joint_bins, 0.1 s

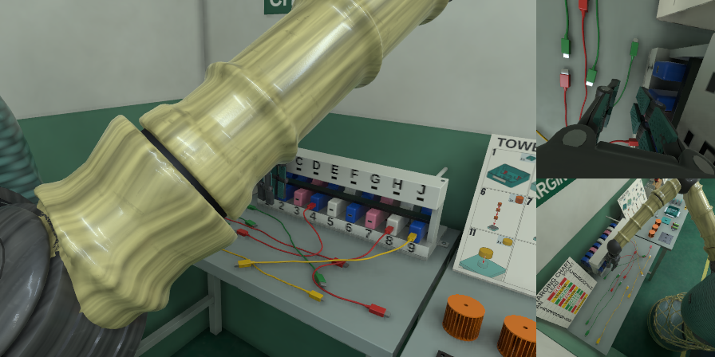R joints 131 26 42 107 -65 -53 -11, 738 -87 76, 13 2 -99, 94 -32 12, 30. Torso joints 500. Base. Camera -48 -472 435, 84 42 -34, 46 -89 2

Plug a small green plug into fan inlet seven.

123 124 130 125 127 131 118 69 128 128 128 128
